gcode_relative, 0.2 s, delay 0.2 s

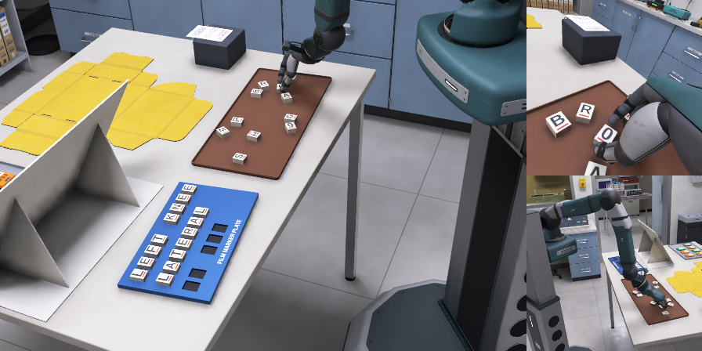R 308 -501 29, 43 -5 -90, -12 -99 0, 18, tips 15 23 124, 15 69 126, 6 43 74. Base. Camera 689 1049 937, -16 -78 -61, -97 23 -5

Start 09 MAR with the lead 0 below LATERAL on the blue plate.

G91 G1 X0.1 Y-0.1 Z0.6 A0.0 B0.1 C-0.1 S10.8
M100 (index) 0.5 -1.0 0.2
